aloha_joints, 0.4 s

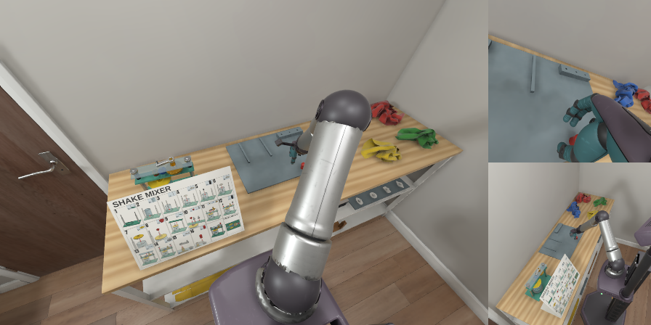R joints 44 49 8 94 -31 1 23, 539 -345 108, 0 1 -100, 84 -54 0, 33, tips 15 23 124, 24 71 126, 7 71 125, -10 40 66, -21 39 60. Torso joints 810. Base. Camera 15 123 833, 61 -24 -75, -37 -93 0
[0.771, 0.863, 0.134, 1.633, -0.546, 0.012, 0.402, 0.35, 0.015, 0.023, 0.124, 0.024, 0.071, 0.126, 0.007, 0.071, 0.125, -0.010, 0.040, 0.066, -0.021, 0.039, 0.060, 0.810, 0.000, 0.000, 0.000]

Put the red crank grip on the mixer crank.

[0.892, 0.998, 0.166, 1.458, -0.553, 0.061, 0.366, 0.35, 0.015, 0.023, 0.124, 0.024, 0.071, 0.126, 0.007, 0.071, 0.125, -0.010, 0.040, 0.066, -0.021, 0.039, 0.059, 0.810, 0.000, 0.000, 0.000]
